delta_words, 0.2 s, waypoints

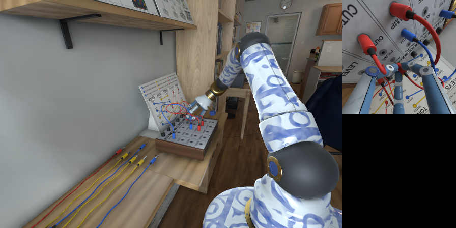R 82 365 821, -69 73 4, -73 -69 1, 10, tips 0 -10 145, 14 7 146, -12 6 146. Base. Camera 459, -2 39 92, 100 4 0

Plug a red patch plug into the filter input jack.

R down 1 tipaway 0 open 1t500496501i499500499m500501499 B500500500
